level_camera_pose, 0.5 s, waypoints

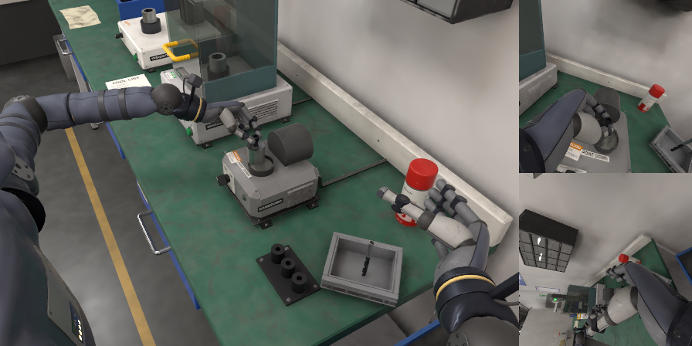R 197 388 402, -48 -8 87, 80 38 47, 96, tips 15 -12 123, 21 106 124, 4 106 125, -13 107 122, -28 104 102. L -17 636 853, 67 58 -46, -58 2 -81, 3, tips 15 -35 124, 15 -61 125, 6 -45 63, -10 -43 56, -22 -42 51. Camera 834, 0 66 75, 100 0 0
R549597350452492587580538547096t500500500i500500500m500500500r500500500l500500500 L496659463567558454442502419003t500500500i500500500m500500500r500500500l500500500

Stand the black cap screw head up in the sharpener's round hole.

L496662463566559454442502419000t507462480i508538478l501501500
